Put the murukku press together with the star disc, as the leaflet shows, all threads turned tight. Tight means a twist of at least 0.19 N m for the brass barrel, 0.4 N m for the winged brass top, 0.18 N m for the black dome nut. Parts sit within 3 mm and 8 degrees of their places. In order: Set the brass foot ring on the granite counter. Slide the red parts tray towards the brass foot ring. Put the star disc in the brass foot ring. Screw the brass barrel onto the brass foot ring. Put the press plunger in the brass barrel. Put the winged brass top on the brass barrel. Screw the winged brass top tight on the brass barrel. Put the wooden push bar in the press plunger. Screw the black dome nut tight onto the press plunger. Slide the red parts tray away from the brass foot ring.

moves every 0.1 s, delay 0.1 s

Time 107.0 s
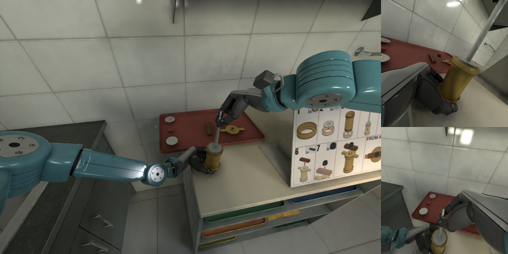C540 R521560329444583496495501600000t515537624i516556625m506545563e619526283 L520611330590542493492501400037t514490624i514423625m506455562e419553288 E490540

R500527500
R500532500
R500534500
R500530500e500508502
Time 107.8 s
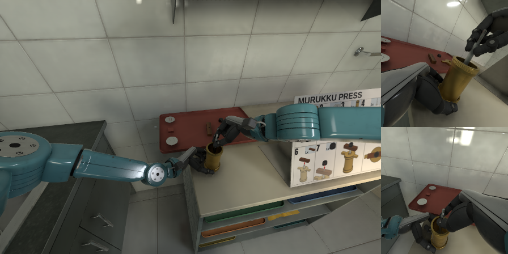C540 R521581329444583497495500600000t515537624i516556625m506545563e620534285 L520611330590542493492501400037t514490624i514423625m506455562e419553288 E490540

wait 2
R500501501t501505499i501495499
Rt501500500i500499500
Rt500499500i500501500
Rt500499500i500502500
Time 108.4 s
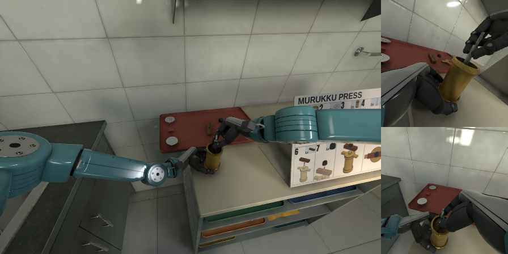C540 R521582329444583497495500600000t516537624i516556626m506545563e620535285 L520611330590542493492501400037t514490624i514423625m506455562e419553288 E490540

Rt500499500i500502500
Rt500498500i500503500
Rt499491500i499509500m500498503
R500500500m500499503
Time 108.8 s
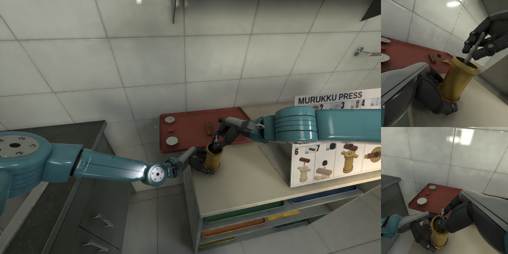C540 R521582329444583497495500600004t516534624i516559626m506545563e620535285 L520611330590542493492501400037t514490624i514423625m506455562e419553288 E490540

Rm500499507
Rt500498500m500501505
Rm500500503
Rm500500502
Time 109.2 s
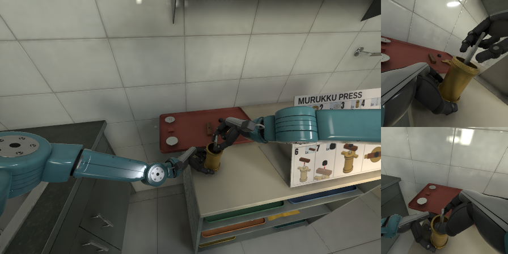C540 R521582329444583497495500600014t515526624i515567626m506544570e620535285 L520611330590542493492501400037t514490624i514423625m506455562e419553288 E490540

R507491501500501499500m500500502
R519474502501502498500m500500502
R527466508503505497500m500500502
R528472518505509494500m500500502
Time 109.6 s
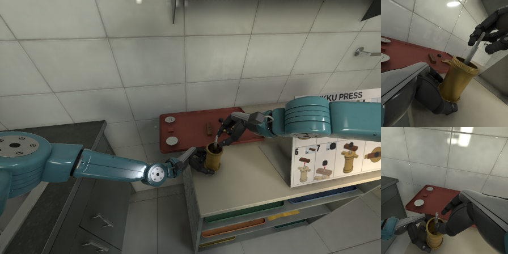C540 R527575330445584499497499600014t515526624i515567626m506544572e622534282 L520611330590542493492501400037t514490624i514423625m506455562e419553288 E490540

R525483527506512491500m500500502
R521492531507514490500
R518500532507515491500
R516507532507515491500e489494516
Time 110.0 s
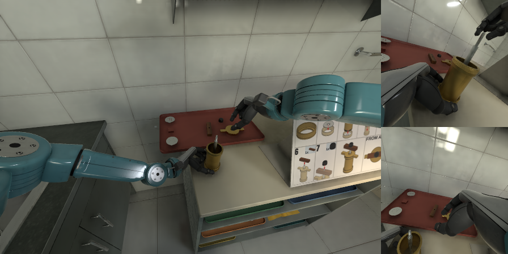C540 R537569342457589516514489598014t515526624i515567626m506543574e623531280 L520611330590542493492501400037t514490624i514423625m506455562e419553288 E490540

R515512531508514490500
R515517531508514490500
R515524531508514490500
R515529531508514490500
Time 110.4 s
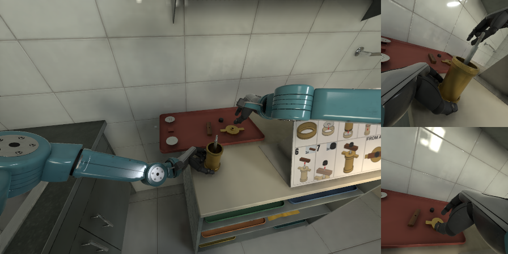C540 R544575355474591532531476592014t515526624i515567626m506544574e617530287 L520611330590542493492501400037t514490624i514423625m506455562e419553288 E490540

R515533530507514491500e476511524
R515536530507515491500e475512524
R511529523506511492500e479511519
R505515511504505496500
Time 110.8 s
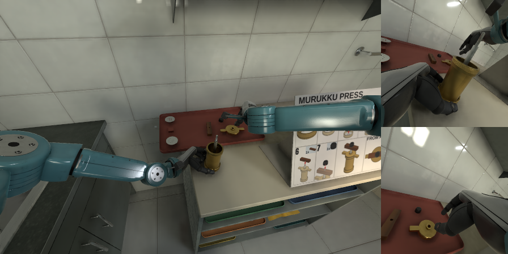C540 R551588368494589545545462581014t515526624i515567626m506544574e608534296 L520610330590542493492501400037t514490624i514423625m506455562e419552288 E490540

hold
hold
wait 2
Rt500496501i500506501m500500505
Rt500484502i500518502m499504521
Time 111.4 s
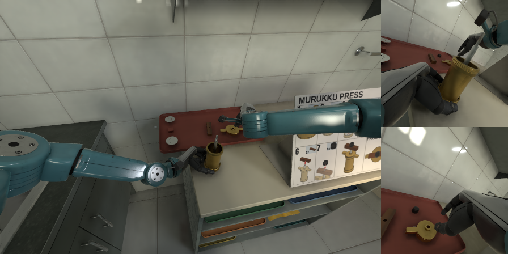C540 R552590370497588547546459579014t515526624i515567626m506543574e606536299 L520610330590542493492501400037t514490624i514423625m506455562e419552288 E490540

Rt500472500i503528500m498525542
Rt500468498i506529498m497548544
Rt500477497i506520497m501556526
Ri506510498m502535507
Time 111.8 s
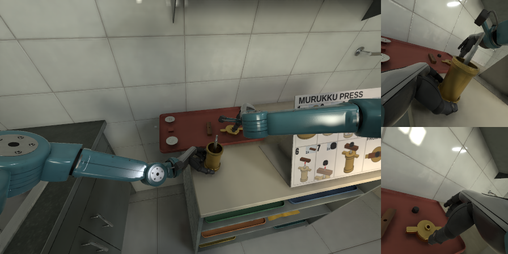C540 R552590370497588547546460579067t515500626i518596627m504567618e606536299 L520610330590542493492501400037t514490624i514423625m506455562e419552288 E490540

Rm502518500
Rm501507500
R500501501499501499500t500502501i500497501m501496500
R500507506493501499500t500508501i500492501m500490500
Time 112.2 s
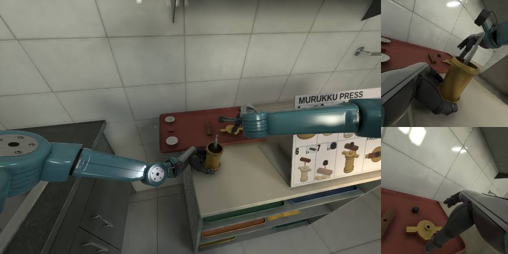C540 R552590370497588547546460579096t515488623i524604625m506605626e606536299 L520610330590542493492501400037t514490624i514423625m506455562e419552288 E490540

R499513510487500499500t500509501i500492500m500496500
R499516512483500499500t500505502i500499500
R499517513483500499500t500499500i500506498m500498500
R499517513483500499500t501500500i500501499m500496500
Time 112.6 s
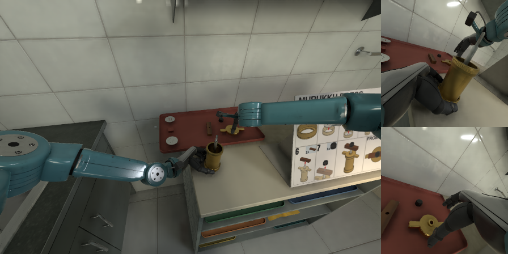C540 R552595373499595532546472584086t515496624i524596626m506599626e602535301 L520610330590542493492501400037t514490624i514423625m506455562e419552288 E490540

R499518512484500499500t500500499i500497499m500496500e482499510
R499518510485500500500t500502500i500496500m500497500e483500509
R500519508487500500500t500502500i500499500m500500499
R500519505491500499500t500504501i500498501m500498500
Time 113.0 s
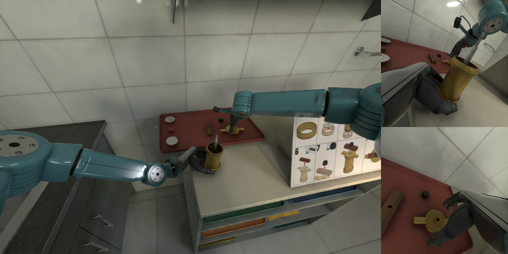C540 R551603377500600509546492588084t515497625i524596625m506595625e595536305 L520611330590542493492501400037t514490624i514423625m506455562e419553288 E490540

R499515503495500499500t500500499i500498500m500499500
R500508501t500499500i501500500
Rt500503500i500499500m500497500
Rt499500500i500501500m501500500
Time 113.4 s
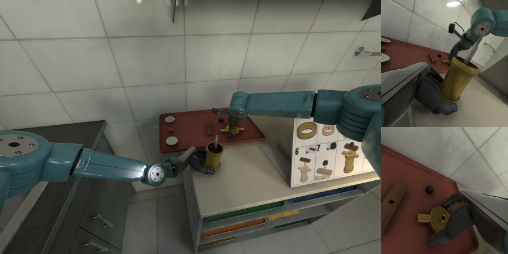C540 R551609378501600500546500589080t515498625i524595626m506593625e591538307 L520610330590542493492501400037t514490624i514423625m506455562e419552288 E490540

R500501500t500504500i500499500m500499500
Rt500500499m500502500
Rt500503500i500497500m500496500
Rt500504500i500497500m500495500
Rt500505500i500497500
Ri500497500m500495500
Rt500504500i500497500m500495500
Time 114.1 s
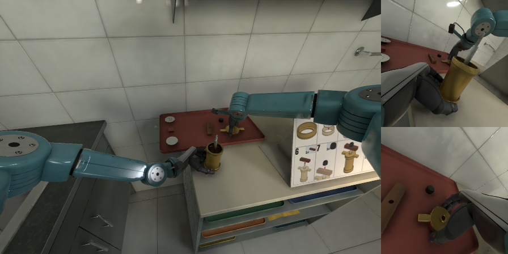C540 R551609378501600500546499589071t515504625i524591626m506588625e591538307 L520610330590542493492501400037t514490624i514423625m506455562e419552288 E490540

Rt500504500i500497500m500495500
Rt500504500i500497500m500495500
Rt500504500i500497500m500495500
Rt500499500i500497500m500501500
Ri500496500m500501500
hold
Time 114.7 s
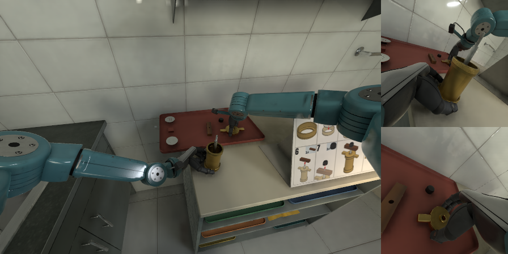C540 R551609378501600500546500589063t515506624i524585626m506584625e591538307 L520610330590542493492501400037t514490624i514423625m506455562e419552288 E490540

Ri500496500
Ri500496500
Ri500500499
Rt500507500i500498500m500497500
Rt501515499i499494499m500493499
Rt501520499i499491500m500491499
hold
R500489499499498500500t501520498i499489499m500490498
R498467497499495500500
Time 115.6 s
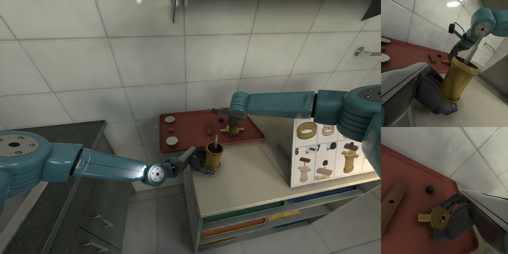C540 R551609378501600500546500589059t515509625i524583626m506583625e591538307 L520610330590542493492501400037t514490624i514423625m506455562e419552288 E490540

R493453491500490501500m500489498e514476491
R487456481501485500500e517476488
R484466474500482500500e518482487
R482472472500481500500e516486488
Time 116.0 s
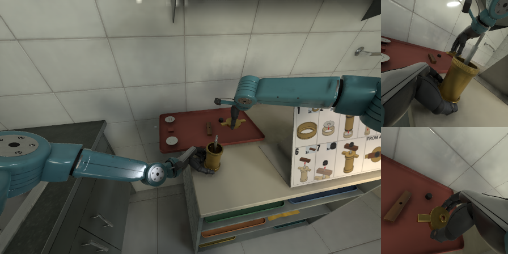C540 R548592372501600500530500595058t515509625i524582625m506582625e596531304 L520611330590542493492501400037t514490624i514423625m506455562e419553288 E490540

R482475472499480500500
R482476473499480500500
R483477474500480501500
R485478476500480501500
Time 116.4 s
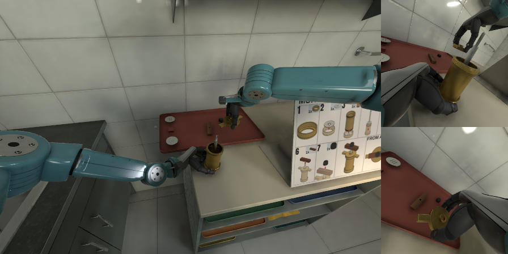C540 R540582360501600500502500600058t515509625i524582625m506582625e603526299 L520610330590542493492501400037t514490624i514423625m506455562e419552288 E490540

R487480479499481500500
R488481482499481500500
R489483484499480500500
R491484486500480500500
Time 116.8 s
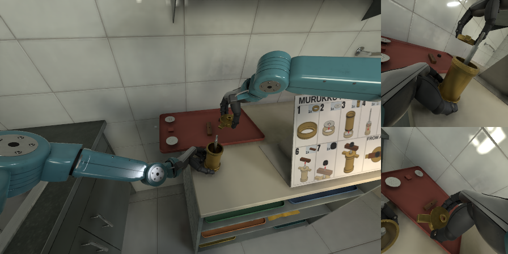C540 R535574351500600500474500597058t515509625i524582625m506582625e607524295 L520610330590542493492501400037t514490624i514423625m506455562e419552288 E490540

R490485486500481500500e505495494
R489487484500481500500e503494495
R486489477500481500500
R481494469499483501500
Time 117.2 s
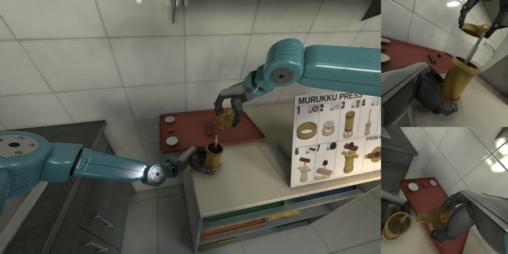C540 R531569346501600501451500587058t515509625i524582625m506582625e609522293 L520611330590542493492501400037t514490624i514423625m506455562e419553288 E490540

R478498465499486501500
R478502467499490500500
R484503476500495500500
R493502489500498500500
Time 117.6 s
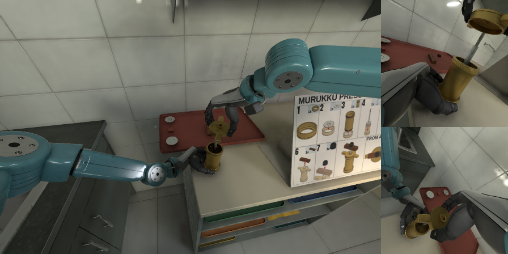C540 R522568331500600500433500574058t515509625i524582625m506582625e609522293 L520610330590542493492501400037t514490624i514423625m506455562e419553288 E490540

hold
hold
hold
R500503500t500524497i499488499m500489498
R500506500500500501500t501532494i499484498m500485497
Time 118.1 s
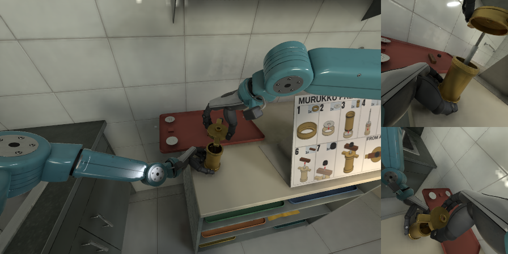C540 R521568330500600500432500574058t515509625i524582625m506582625e609521293 L520610330590542493492501400037t514490624i514423625m506455562e419553288 E490540

R500509500t501533494
R500511500i498483497m499483496
R500514500
R500515500e499503501
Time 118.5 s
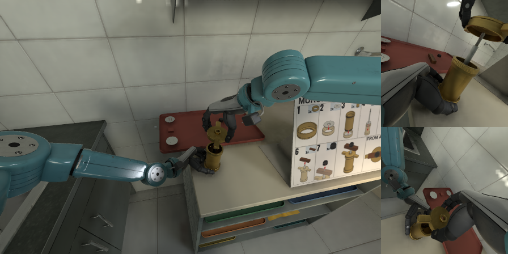C540 R521571329499600500432499574057t514510624i524581625m506582625e609523293 L520610330590542493492501400037t514490624i514423625m506455562e419553288 E490540

R500512500t503534493
R499509500
R500505500
hold
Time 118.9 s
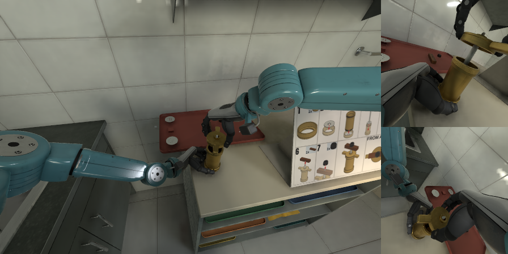C540 R521576329499600500432499574057t514509625i524581625m506582625e609525294 L520610330590542493492501400037t514490624i514423625m506455562e419552288 E490540

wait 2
R500500500 Lt503466494
R500501500500500499500
hold
R500502500
